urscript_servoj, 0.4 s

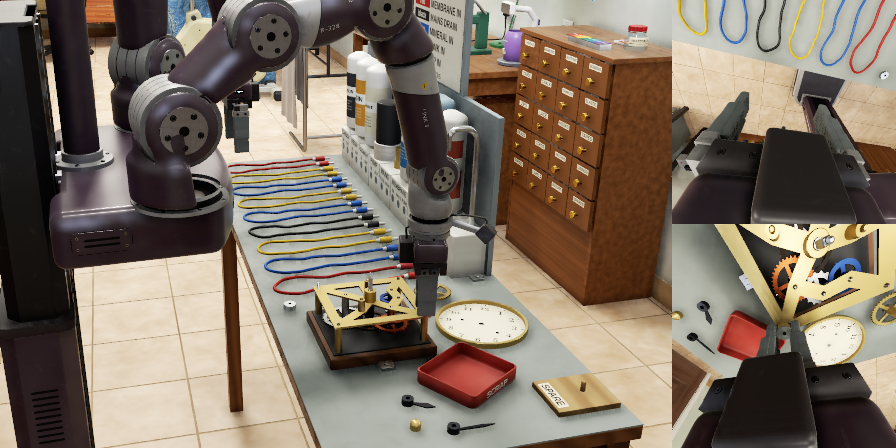R joints -5 47 21 97 0 15 -158, 441 -155 89, 0 0 -100, 30 95 0, 20. L joints 43 -2 37 124 0 22 -44, 238 355 235, 0 -1 -100, -1 -100 1, 94. Torso joints 786. Base. Camera -47 -1241 711, 27 88 -38, 96 -29 1
servoj([-0.0878, 0.8213, 0.3615, 1.6905, 0.0049, 0.2665, -2.7526]) # right
rq_move(200) # right
servoj([0.7559, -0.0398, 0.6465, 2.1609, 0.0034, 0.3797, -0.7678]) # left
rq_move(0) # left
set_torso([0.786])
set_base([0.000, 0.000, 0.0000])

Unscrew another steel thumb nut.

servoj([-0.0890, 0.8249, 0.3629, 1.6885, 0.0037, 0.2650, -2.7329]) # right
rq_move(159) # right
servoj([0.7571, -0.0410, 0.6466, 2.1621, 0.0041, 0.3794, -0.7697]) # left
set_base([0.000, 0.000, 0.0001])
